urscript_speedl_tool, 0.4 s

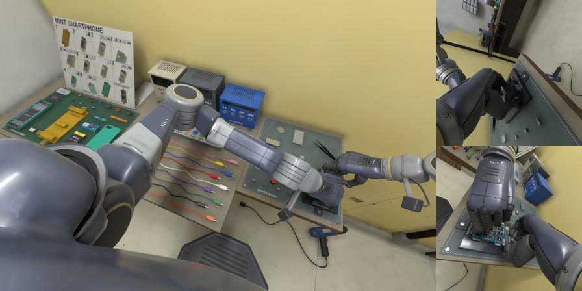R 371 526 227, -5 100 4, -79 -6 61, 7, tips 17 31 106, 18 63 107, 6 43 74, -10 40 66, -22 39 60. L 316 543 189, 28 88 38, -88 8 47, 0, tips 17 -42 104, 19 -53 105, 7 -44 68, -10 -40 60, -21 -40 54. Base. Camera 565, 0 83 56, 100 0 0

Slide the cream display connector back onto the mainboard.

speedl(in_tool([-0.001, -0.002, 0.017, 0.00, 0.00, 0.00]), a=5) # right
rq_move(235) # right
set_thumb([0.000, 0.000, 0.000]) # right
set_index([0.000, 0.000, 0.000]) # right
set_middle([0.000, 0.000, 0.000]) # right
set_ring([0.000, 0.000, 0.000]) # right
set_little([0.000, 0.000, 0.000]) # right
speedl(in_tool([0.000, 0.000, 0.000, 0.00, 0.00, 0.00]), a=5) # left
rq_move(255) # left
set_thumb([0.001, -0.010, -0.008]) # left
set_index([0.001, 0.010, -0.007]) # left
set_middle([0.000, -0.001, -0.002]) # left
set_ring([0.000, -0.003, -0.001]) # left
set_little([-0.002, -0.003, -0.004]) # left
set_base([0.000, 0.000, 0.000])
